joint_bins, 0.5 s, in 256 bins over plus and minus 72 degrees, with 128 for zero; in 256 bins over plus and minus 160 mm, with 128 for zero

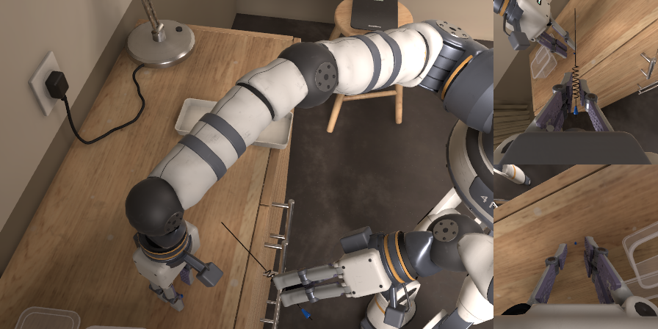R joints 133 6 31 40 -32 -78 82, 581 -185 42, 0 0 -100, 92 38 0, 30. L joints 137 20 68 123 -135 -52 45, 452 -67 100, 65 -47 -59, -75 -29 -59, 11. Torso joints 389. Camera 662 134 756, -34 -51 -79, -83 56 -1

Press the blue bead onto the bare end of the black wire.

126 129 127 129 128 131 128 28 128 128 128 128 128 128 128 1 128
